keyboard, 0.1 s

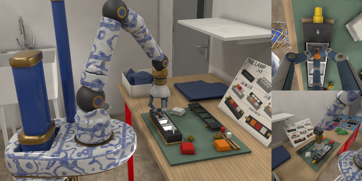R 97 613 1275, 0 100 0, 97 0 -26, 13, tips 0 -14 146, 13 7 146, -12 7 146. Base. Camera 676, -1 36 93, 100 3 0

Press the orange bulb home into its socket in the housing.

> f3 x13 thumb 0 1 -1 middle 1 -1 -1
